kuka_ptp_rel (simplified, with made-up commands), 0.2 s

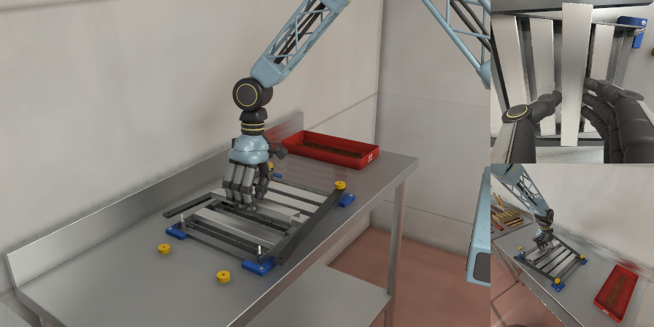R joints 16 37 20 106 -7 39 -73, 704 25 79, -1 12 -99, 20 97 12, 34, tips 0 -30 175, 30 28 177, 0 27 178, -30 27 178. Torso joints 468. Camera 169 1003 665, 45 -80 -40, -88 -47 -5

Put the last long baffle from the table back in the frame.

PTP_REL {A1 -0.81, A2 0.64, A3 -1.07, A4 0.41, A5 0.37, A6 -1.68, A7 -0.48}
GRIP(19.5)
SET_torso({t1 0.9})
